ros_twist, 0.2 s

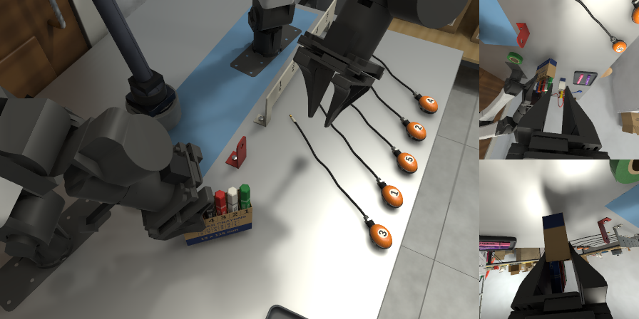R 241 -149 78, 42 56 -71, -79 61 2, 34. L 322 41 175, -7 -61 -79, 100 -7 -3, 24. Camera 451 -304 571, -36 45 -82, 80 60 -2

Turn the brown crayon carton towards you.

right_twist: {linear: {x: -0.058, y: 0.019, z: 0.012}, angular: {x: 0.04, y: 0.00, z: 0.79}}
right_gripper: {position: 0.033}
left_twist: {linear: {x: 0.000, y: 0.000, z: 0.000}, angular: {x: 0.00, y: 0.00, z: 0.00}}
left_gripper: {position: 0.024}
